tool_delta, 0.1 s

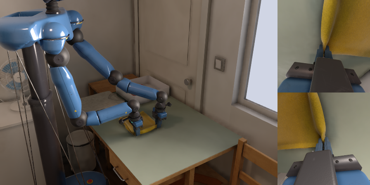R -28 929 1457, 7 97 22, 51 16 -85, 9. L 110 932 1549, -8 99 14, -51 -16 84, 9. Base. Camera 949, -1 41 91, 100 2 0

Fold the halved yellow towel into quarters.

R500500503500500500496 L500501504500500500495 B500500500
